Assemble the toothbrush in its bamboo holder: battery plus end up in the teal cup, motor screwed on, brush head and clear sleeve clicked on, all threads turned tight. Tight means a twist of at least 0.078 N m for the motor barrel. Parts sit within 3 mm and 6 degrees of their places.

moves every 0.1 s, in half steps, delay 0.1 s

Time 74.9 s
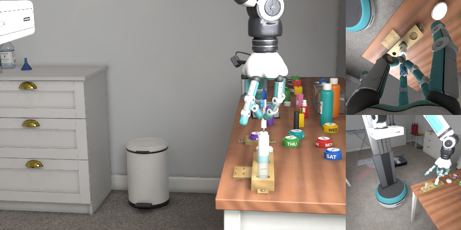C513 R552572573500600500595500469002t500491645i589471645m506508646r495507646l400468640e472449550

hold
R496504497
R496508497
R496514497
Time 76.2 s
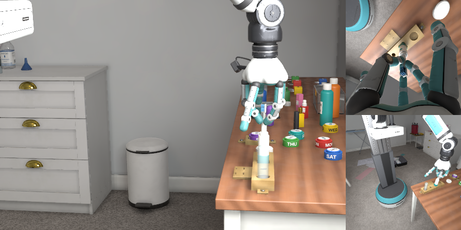C513 R552576573500600500595500469002t500491645i589471645m505508646r495506645l400468640e473452551

R494510499500494502500
R496502499500492500500
R496496499500490500500
R496492499500490500500
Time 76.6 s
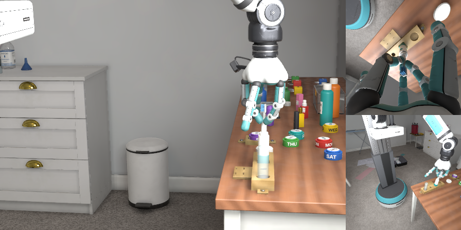C513 R552575573500600500597500475002t500491645i589471645m505508646r495506645l400468640e473451551

R496488497500494500500
R496488497t500518488i499501500m490485488r510487489l501500501
R496492497500498500500t500516490m491487490r509488491
hold
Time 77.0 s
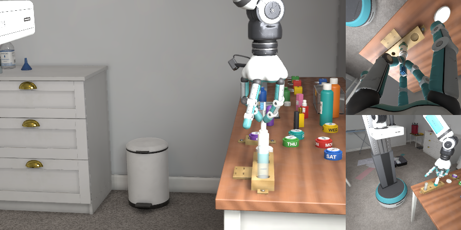C513 R551574573500600500597500477002t500490645i588471645m506508646r495506645l400468640e473450551

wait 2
R498498498
R498500498
R498504498
R498504498
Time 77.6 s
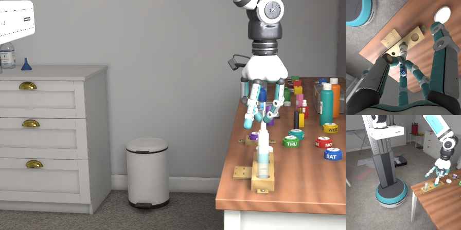C513 R551574573500600500598500478002t500490645i588472645m506508646r495506646l402468642e473450551

R498504498
hold
R496500499
Rt500518488i501499500m490486489r510487489l498499498
Rt500519487m489485488r510486488
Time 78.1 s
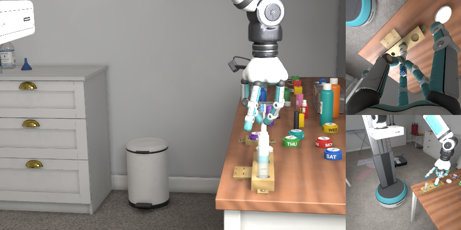C513 R552575573500600500598500478002t500490645i588472645m506508646r495506646l403468642e473451551

Rt500521485m488483487r512484487
Rt500517489m490486490r509487490l497499498
Rt500506497m497495497r503496497l498499499
R496500497500498500500t500499500m500500499r500501500
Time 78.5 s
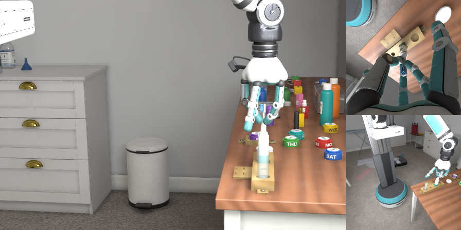C513 R552575573500600500598500478003t500490646i589471645m506508646r495506646l404469643e473451551

R496502497500496500500m500501500r500501500l499500499
Rt500499500m500501500r500501500
R498500498500498500500m501501500r500501500
R498500498500496500500t500497500i503499498m502503500r498503500l497499498
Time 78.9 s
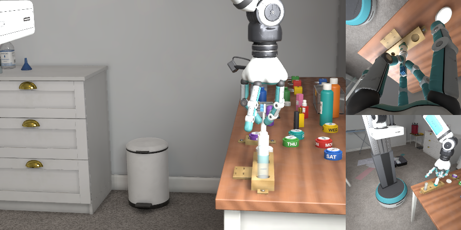C513 R552575573500600500598500480006t500488646i589471645m507510647r494508646l404469642e473451551

Rt500492500i510497495m505506500r494508500l493498495
R496498497502498500500t500486500i513496492m507509500r492512500l489496492
R495496485t500487500i515495490m508510500r492511500l489496491
R492494470t500489501i513496490m507509500r493510501l491497492
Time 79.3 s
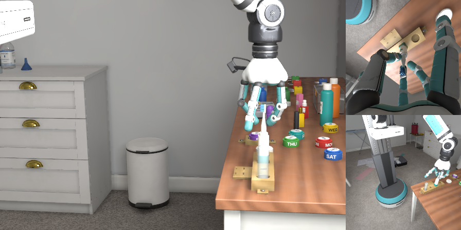C513 R551576572499600501598501482029t500476646i601467638m513517646r487518646l394465635e473451550

R491494453t500495501i511497492l494498495
R488492438i507498494l496499496
R487492434r499501500
R487492434l499500499
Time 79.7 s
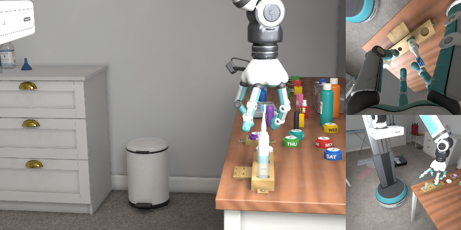C513 R549575562500600501598501482042t500471647i611464630m517523646r483523647l389464630e473447546

R486496436498498500500
R488500438
R489512453
R494522470
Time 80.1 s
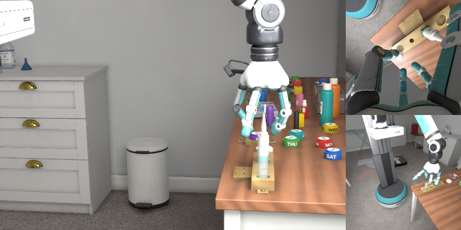C513 R547575548500600500599500483042t500471647i612464629m517523646r483523646l387463629e473443538

R497520485
R497514493
R498506498
R498502498
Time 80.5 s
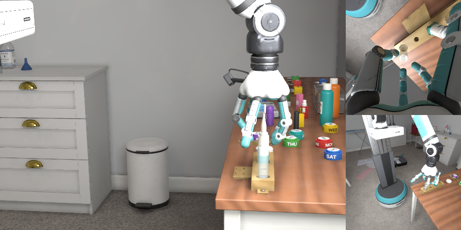C513 R547579546500600500599500483042t500471647i612464629m517523646r483523646l387463629e474445537

hold
hold
hold
R498510500
R498524502
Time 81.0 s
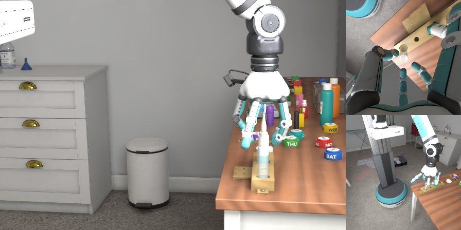C513 R547580546500600500599500483042t500471647i612464629m517523646r483523646l387463629e474446537

R496530501
R498528500
R498520498
R498512498
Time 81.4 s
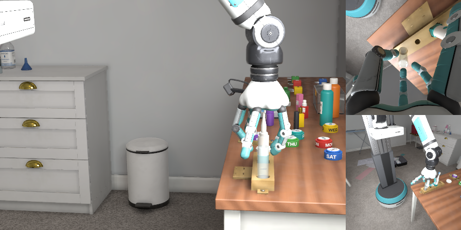C513 R547586546500600500599500483042t500471647i612464629m517523646r483523646l387464629e476451538

hold
R496500497
hold
hold
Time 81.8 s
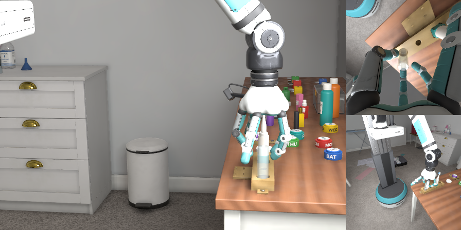C513 R547587546500600500599500483042t500471647i612464629m517523646r483523646l387463629e476451538

Rt500502500m499499500r501499500
Rt500506500m497497500r503496500
hold
Rt500506500m497496500r503496500
Rt500506500m498496500r503496500
